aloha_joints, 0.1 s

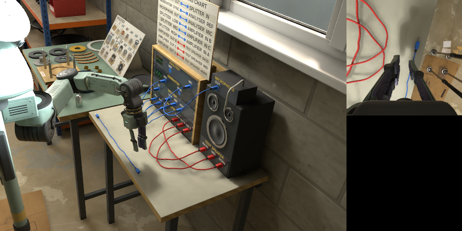R joints -60 89 74 130 -101 -90 7, 595 -78 85, 5 -21 -98, -98 -20 0, 21. Torso joints 621. Base. Camera 69 -1115 954, 47 71 -52, 86 -51 7
[-1.040, 1.545, 1.298, 2.266, -1.754, -1.578, 0.129, 0.18, 0.621, 0.000, 0.000, 0.000]

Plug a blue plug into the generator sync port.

[-0.991, 1.511, 1.340, 2.307, -1.728, -1.562, 0.177, 0.17, 0.621, 0.000, 0.000, 0.000]
